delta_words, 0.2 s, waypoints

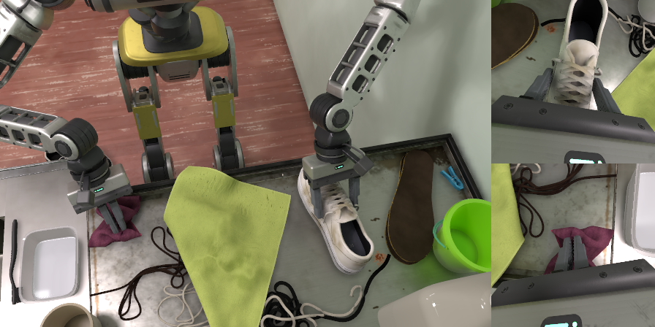R -232 837 278, 24 84 -49, -90 0 -44, 5. L 215 796 310, 18 82 -55, -95 0 -31, 69. Camera 1741, 3 89 45, 100 -4 0

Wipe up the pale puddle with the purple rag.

R left 20 down 2 near 21 tipaway 0 open 2 L right 0 tipaway 0 close 9
